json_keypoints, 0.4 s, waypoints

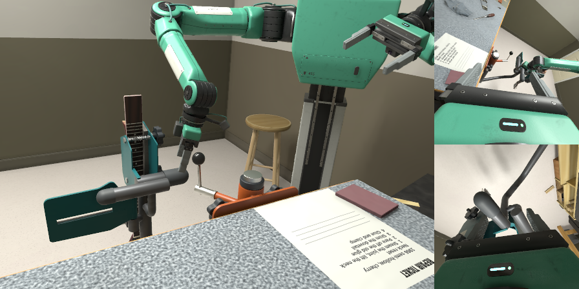R 567 -408 895, 6 -23 -97, 91 42 -4, 88. L 557 37 1236, 55 -70 -46, -62 -71 33, 110. Camera 1388 -83 1309, -89 -24 -38, -28 96 6
{"right": {"points": [559.9, -380.7, 1011.5, 517.8, -430.4, 897.1, 615.7, -385.2, 892.4]}, "left": {"points": [491.0, 120.4, 1291.0, 516.4, -9.4, 1257.2, 597.5, 82.8, 1214.3]}}

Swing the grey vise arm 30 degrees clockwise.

{"right": {"points": [537.3, -378.0, 964.6, 491.4, -457.4, 870.2, 577.0, -398.6, 840.8]}, "left": {"points": [491.1, 120.3, 1290.9, 516.6, -9.5, 1257.2, 597.7, 82.6, 1214.3]}}
